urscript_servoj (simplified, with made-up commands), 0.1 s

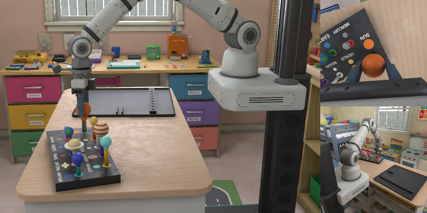R joints -18 53 80 0 47 26, 668 193 105, 0 0 -100, -15 -99 0, 53. Torso joints 568. Base. Camera 527 1598 553, -9 -95 -30, -100 9 1
servoj([-0.3075, 0.9251, 1.3963, 0.0019, 0.8240, 0.4609])
rq_move(132)
set_torso([0.568])
set_base([0.000, 0.000, 0.0000])

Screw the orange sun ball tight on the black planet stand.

servoj([-0.3068, 0.9238, 1.3964, 0.0045, 0.8242, 0.9382])
rq_move(136)
